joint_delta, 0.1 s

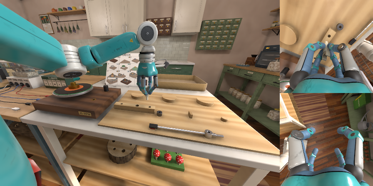R joints 64 91 -36 123 -96 92 -10, 440 -391 321, 47 -12 -87, -48 -87 -13, 76, tips 0 -45 123, 44 0 123, 0 44 123, -45 0 123. L joints 46 49 -33 106 -114 108 -27, 459 281 110, 6 -1 -100, 24 -97 2, 12, tips 0 12 123, 13 0 123, 0 -13 123, -13 0 123. Torso joints 458. Base. Head 40 23. Camera 148 60 267, 70 59 -39, 65 -76 0

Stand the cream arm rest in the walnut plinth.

R500500500501500500501499t500500500i500500500m500500500r500500500 L487568485541527450530488t500495498i493500497m500508496r504500498 B500500500 E500500
